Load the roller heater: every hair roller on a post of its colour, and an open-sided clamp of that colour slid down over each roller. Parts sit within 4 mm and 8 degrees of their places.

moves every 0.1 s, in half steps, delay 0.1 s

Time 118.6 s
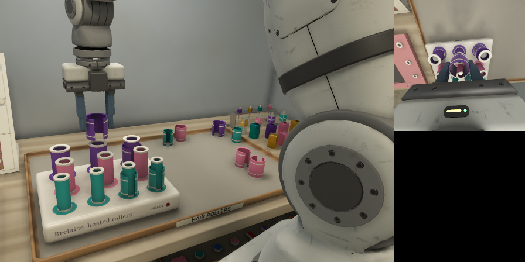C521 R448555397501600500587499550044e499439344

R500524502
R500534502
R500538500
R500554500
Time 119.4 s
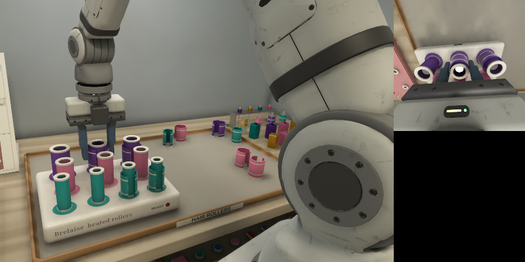C521 R447573397501600500587499550044e492445351

R500506500
hold
hold
R500500500500500500510
R500498500
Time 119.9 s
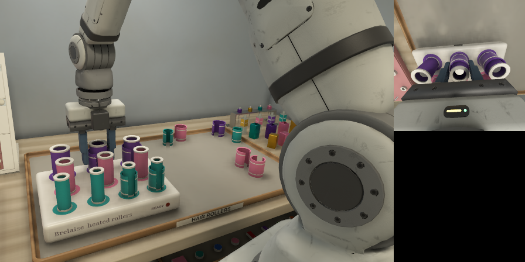C521 R448575397501600500587499550044e491446353

hold
R500494500
R500470500
R502442500500500500495
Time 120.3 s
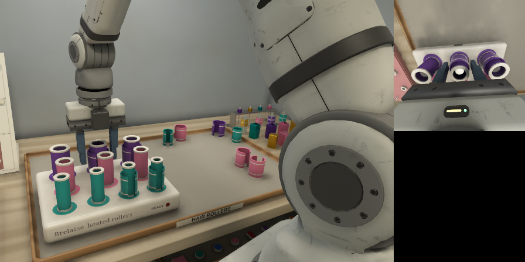C521 R448574397501600500587499550054e491446352

R504414502
R507404511500502500493
R520424536500506500500
R533458565500510500500
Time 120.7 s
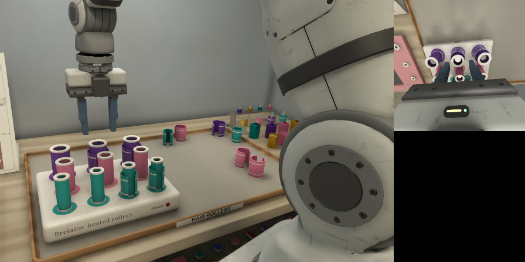C521 R449555399500600500587500549047e498440346

R543496586500514500500
R548522594500516500500
R550534594500518500500
R550536594500520500500
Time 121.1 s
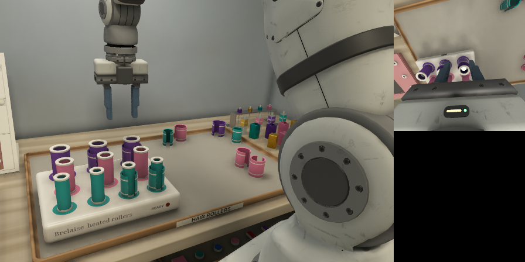C521 R457554415500600500591500541047e502442353

R548536594500522500500
R548538594500522500500
R548538594502522500500
R550538594502520500500
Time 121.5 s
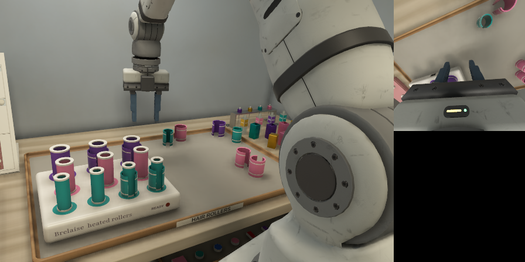C521 R468564438500600499597500523047e503451368

R549538592500518500500
R545540588500514500500
R535538571502510500500
R525532546502506500500
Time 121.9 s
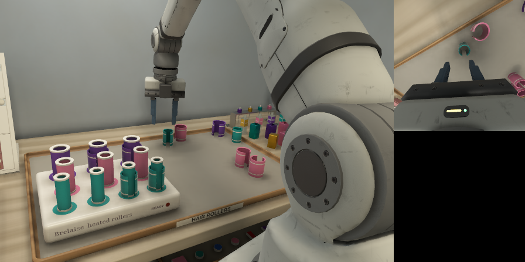C521 R479572457500600499599500511047e506463382

R512516521
R503504508
hold
hold
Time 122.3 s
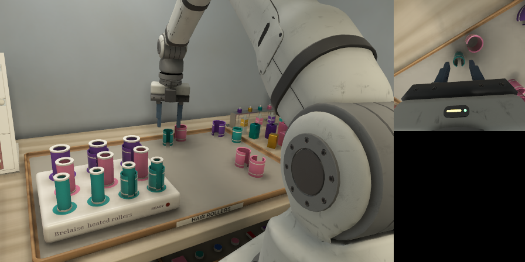C521 R481576462500600499600500510047e507468387

hold
hold
R500518498
R498538500502498500500
R498546500
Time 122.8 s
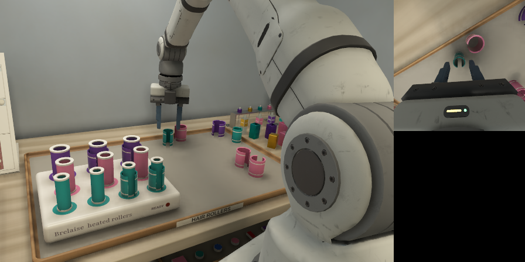C521 R481578462500600500600500510047e507469387

R500538500500500500478
R502522498
R500508500
R500502500
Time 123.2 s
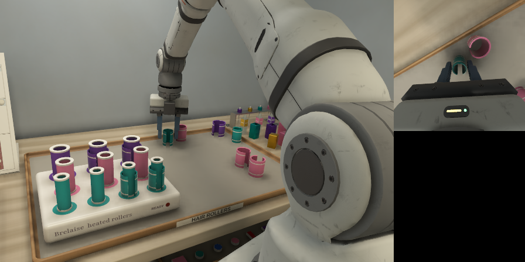C521 R480585462500600500599500510033e506473389

hold
hold
R500494500500500500492
R500472500
R500444498
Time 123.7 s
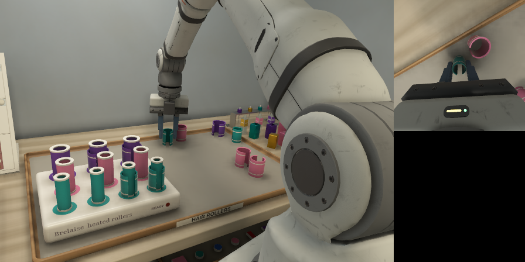C521 R480585462500600500599500510031e506473389

R499418488
R496406476500498500500
R489416449500494500500
R480436424500492500500
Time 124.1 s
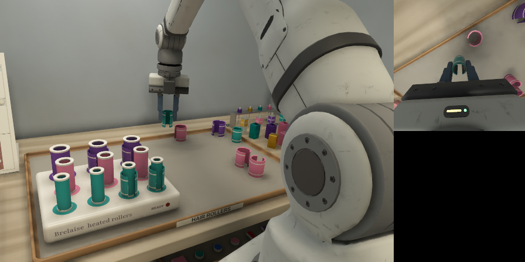C521 R480567458500600501599500511031e508464383

R475458406500490500500
R474474398498490500500
R474484396498488500500
R474486396498486500500
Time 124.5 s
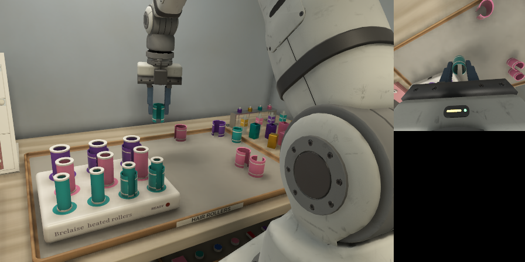C521 R474558438500600501598500519031e508449369

R474484396500484500500
R474484396500484500500
R474484396498484500500
R474486396498484500500
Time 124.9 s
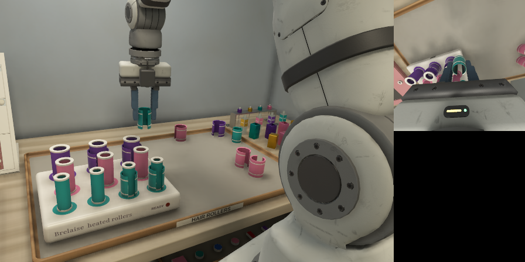C521 R469555415500600501595500530031e508440354

R474486396498484500500
R474484396498486500500
R474484398500486500500
R474488396500486500500
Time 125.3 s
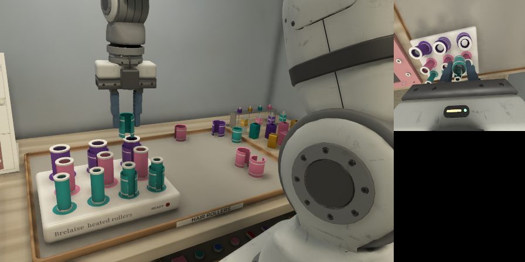C521 R463552392500600501591500541031e509433340

R474494396498488500500
R474502402498490500500
R481516428
R488526457498498500500
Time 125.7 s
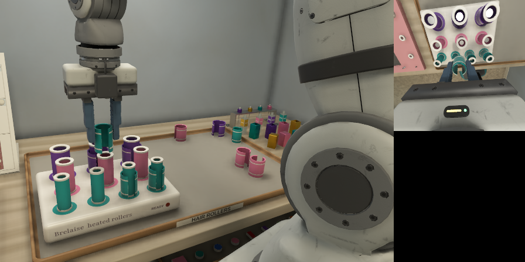C521 R457551371500600501587500549031e511430328

R494522482
hold
hold
R500498500
